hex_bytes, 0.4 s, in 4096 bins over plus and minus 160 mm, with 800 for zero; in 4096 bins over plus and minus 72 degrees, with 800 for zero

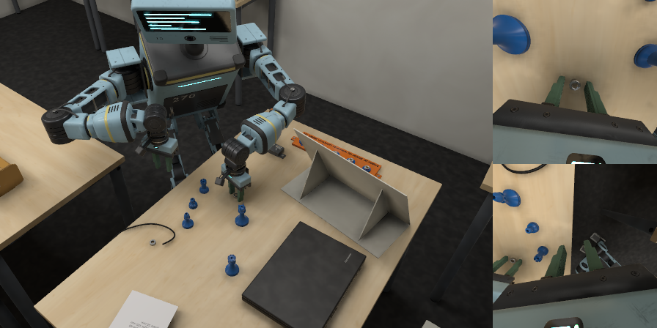R -282 1034 1078, 0 100 0, -94 0 35, 34. L -31 1146 1048, 0 100 0, -62 0 78, 38. Base. Camera 1898, 0 69 73, 100 0 0

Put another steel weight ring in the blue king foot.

7FC8037FE800800800B0A8017FE7DA800800800F73800800800
